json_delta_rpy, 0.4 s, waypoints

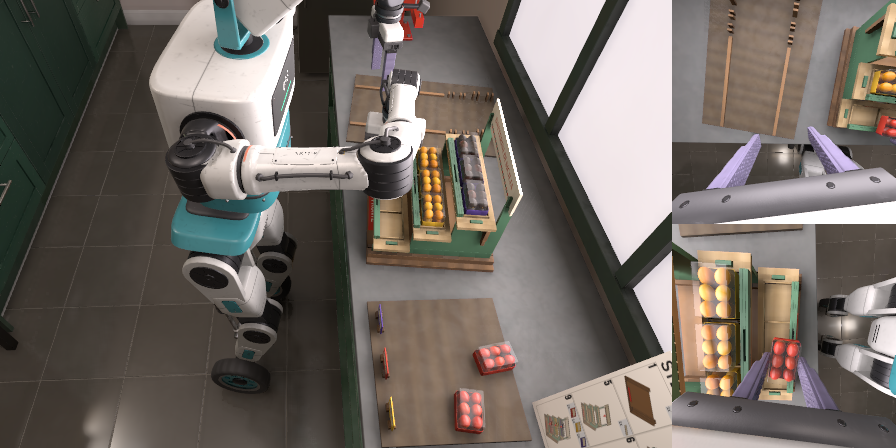R 377 64 949, -1 -1 -100, -100 2 1, 50. L 330 350 1029, 0 1 -100, 34 -94 -1, 86. Base. Camera 331 -782 1816, -5 61 -79, 99 13 4

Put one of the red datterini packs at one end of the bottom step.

{"right": {"position": {"x": 12.2, "y": 53.3, "z": -11.2}, "rotation": {"roll": 0.3, "pitch": -0.7, "yaw": 6.0}, "grip": 0.38}, "left": {"position": {"x": -0.1, "y": 0.0, "z": 0.0}, "rotation": {"roll": -0.1, "pitch": 0.0, "yaw": 0.0}}, "base": {"forward": 0.0, "left": 0.1, "turn_left": 0.0}}
